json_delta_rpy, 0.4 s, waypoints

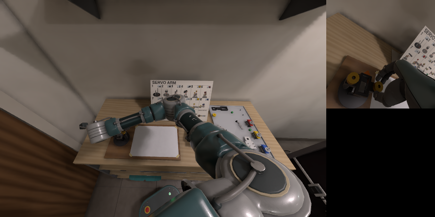R 505 21 126, 1 0 -100, 73 -68 0, 22, tips 14 29 125, 24 66 126, 6 66 125, -10 43 56, -22 41 51. Base. Head -29 50. Camera 122 -39 702, 56 -31 -77, -49 -87 0

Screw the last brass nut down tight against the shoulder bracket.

{"arm": {"position": {"x": -0.6, "y": -0.9, "z": 2.0}, "rotation": {"roll": 0.1, "pitch": 0.1, "yaw": 45.5}, "grip": 0.32, "thumb": {"thumb_x": 0.6, "thumb_y": -4.3, "thumb_z": 0.0}, "index": {"index_x": 0.0, "index_y": 4.0, "index_z": 0.0}, "middle": {"middle_x": 0.0, "middle_y": 5.4, "middle_z": 0.2}, "ring": {"ring_x": 0.0, "ring_y": -1.0, "ring_z": 4.0}, "little": {"little_x": 0.0, "little_y": -2.0, "little_z": 5.0}}, "base": {"forward": -0.1, "left": 0.0, "turn_left": 0.0}, "head": {"pan": 0.1, "tilt": 0.0}}
